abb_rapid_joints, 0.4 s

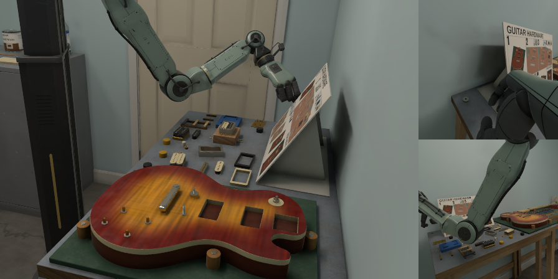R joints -10 27 95 -42 -99 85, 719 -33 94, 38 -2 -92, 10 -99 6, 14, tips 22 33 129, 23 80 130, 8 53 89, -14 48 80. Torso joints 633. Base. Camera 83 -1264 498, 24 89 -39, 97 -24 5
MoveAbsJ [-10.0,27.0,94.9,-42.5,-98.7,85.3], vmax, fine, tool0;
g_MoveTo 13.6;
Set_thumb [22.0,33.4,128.7];
Set_index [23.2,79.5,130.3];
Set_middle [8.1,52.6,89.5];
Set_ring [-13.7,48.0,79.7];
Set_torso [633.3];
Set_base [0.0,0.0,0.0];

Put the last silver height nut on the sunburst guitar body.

MoveAbsJ [-7.0,38.3,72.3,-40.6,-96.9,93.6], vmax, fine, tool0;
Set_thumb [22.1,33.3,128.7];
Set_index [23.2,79.6,130.2];
Set_middle [8.1,52.6,89.0];
Set_ring [-13.7,48.0,79.8];
Set_base [0.1,0.0,0.0];
